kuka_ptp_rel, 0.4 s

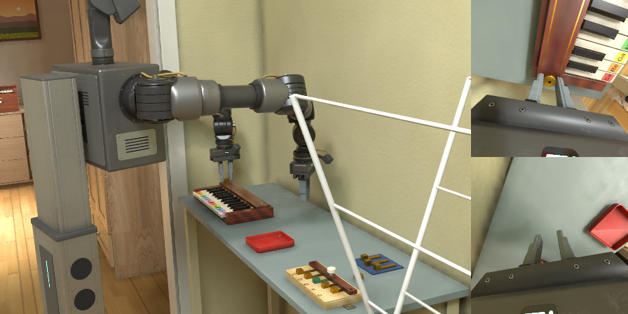R joints 89 17 -111 66 -70 7 18, 616 -205 106, 0 0 -100, -84 -54 0, 30. L joints 87 16 -127 46 -59 23 23, 660 303 69, 0 0 -100, -97 25 0, 25. Torso joints 763. Base. Camera -664 -1612 677, 57 79 -22, 80 -59 -5

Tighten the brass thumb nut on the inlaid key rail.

R: PTP_REL {A1 -0.06, A2 -0.08, A3 -0.05, A4 -0.19, A5 0.04, A6 0.05, A7 -0.10}
L: PTP_REL {A1 -0.03, A2 0.30, A3 0.59, A4 0.36, A5 0.05, A6 -0.73, A7 -51.05}
L: GRIP(0.0)
